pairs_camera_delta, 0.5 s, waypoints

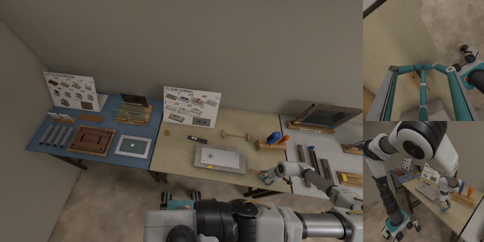R 559 396 1092, 1 50 86, -93 32 -17, 2, tips 0 -8 199, 4 3 199, -8 4 199. Base. Camera 1159, -1 -50 -87

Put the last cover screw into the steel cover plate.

position x=+0 y=+1 z=+1 rotation rx=-0.1 ry=-1.1 rz=-1.7 grip=-2 thumb thumb_x=+0 thumb_y=+1 thumb_z=-1 index index_x=+0 index_y=+0 index_z=+0 middle middle_x=+3 middle_y=-1 middle_z=-1 | base forward=+0 left=+0 turn_left=+0.0
